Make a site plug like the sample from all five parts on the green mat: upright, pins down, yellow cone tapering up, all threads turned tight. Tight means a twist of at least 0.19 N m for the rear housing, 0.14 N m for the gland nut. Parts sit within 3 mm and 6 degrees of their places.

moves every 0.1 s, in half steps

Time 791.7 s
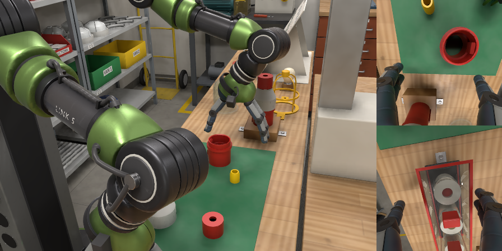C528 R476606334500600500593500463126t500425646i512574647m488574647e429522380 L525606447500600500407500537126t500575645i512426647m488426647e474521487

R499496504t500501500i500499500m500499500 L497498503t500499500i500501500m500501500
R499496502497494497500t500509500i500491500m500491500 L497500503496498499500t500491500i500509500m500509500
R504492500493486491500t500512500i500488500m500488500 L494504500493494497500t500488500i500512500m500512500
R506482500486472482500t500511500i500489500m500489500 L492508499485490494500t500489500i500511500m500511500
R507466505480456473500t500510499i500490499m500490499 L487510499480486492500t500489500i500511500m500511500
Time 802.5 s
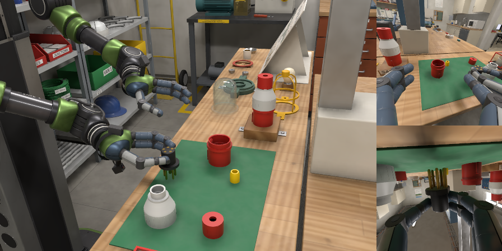C528 R483603416597515480520500598026t500479645i512523646m488522646e369543416 L485591457578526442440500420094t500556646i512445647m488445647e387536543

hold
hold
R498508499503500499500
R498516499
R498520499503500499500
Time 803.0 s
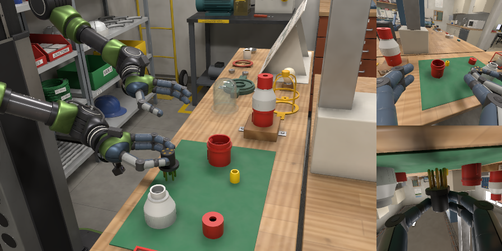C528 R482604416597514480520499598026t500479645i512523646m488522646e370543417 L485591457578526442440500420094t500556646i512445647m488445647e387536543

R500520500
R500514500
R500510500
R498506499
hold
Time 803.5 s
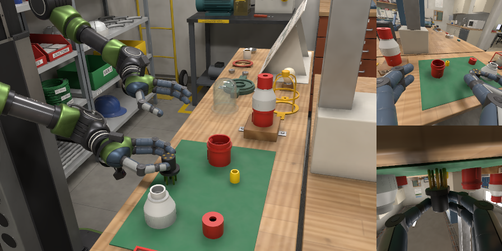C528 R482607416597514480520499598026t500479645i512523646m488522646e372543418 L485591457578526442440500420094t500556646i512445647m488445647e387536543

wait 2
Rt500506499i500495499m500495499
R498500499500502500500t500501500i500499500m500499500
R498492499t500498500i500502500m500502500
R498484499501502503500t500497500i500503500m500503500
R500474500502500507500t500496500i500504500m500504500
R500466500504500517500t500491500i500508500m500508500
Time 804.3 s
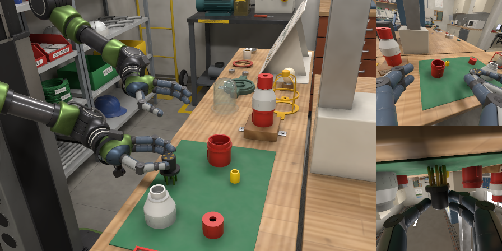C528 R482605416597515479521499598033t500476645i512526647m488525647e370543417 L485591457578526442440500420094t500556646i512445647m488445647e387536543

R503452499508500540500t500491500
R503442499514502563500
R505446498520500587500t500496500
R508460501525498602500
R510476502527496612500
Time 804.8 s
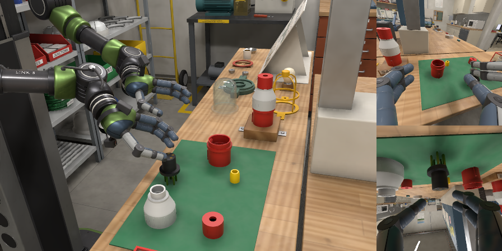C528 R483597415581556481523499597049t500467645i512532647m488532647e364542416 L485591457578526442440500420094t500556646i512445647m488445647e387536543

R514486503528496616500 L502500501
R514492503528496616500
R514494501527496613500
R511494500521496594500
R507492498517498571500
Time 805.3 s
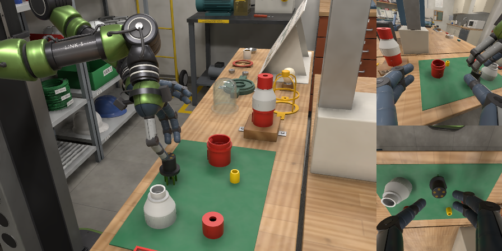C528 R484596416519598498522497597049t500466645i512533647m488532647e392543423 L486591457578526442440500420094t500556646i512445647m488445647e387536543

R503494499509500542500
hold
R496498500502500507500
hold
hold
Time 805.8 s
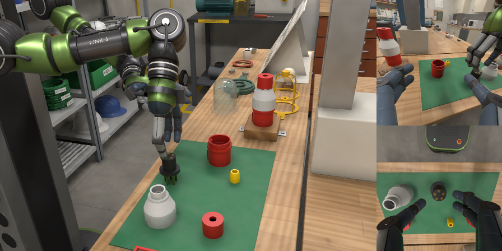C528 R484595416501600503522497597049t500466645i512533647m488532647e402541423 L485591457578526442440500420094t500556646i512445647m488445647e387536543

hold
hold
R498510499t500503500i500497500m500497500
R498520499t500505500i500495500m500495500
R496528499
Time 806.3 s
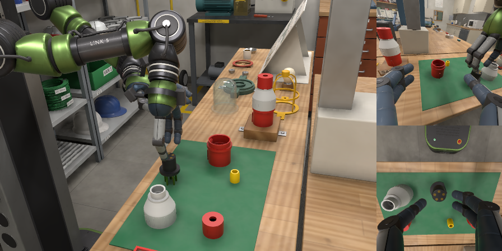C528 R484597416501600503522497597045t500468645i512531647m488530647e402541423 L486591457578526442440500420094t500556646i512445647m488445647e387536543

R498530499t500505500i500495500m500495500
R498532499t500505500i500495500m500495500
R497530501t500505500i500495500m500495500
R497522501t500505500i500495500m500495500
Rt500505500i500495500m500495500
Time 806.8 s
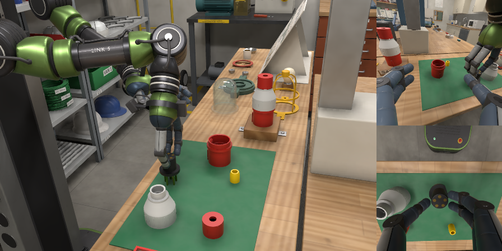C528 R484603416501600503522497597031t500476645i512524647m488523647e402541423 L485591457578526442440500420094t500556646i512445647m488445647e387536543

Rt500505500i500495500m500495500
Rt500505500i500495500m500495500
Rt500499500i500499500m500495500
Rt500503499i500498499m500498499
R498492499498498499500t500507497i500495498m500496498
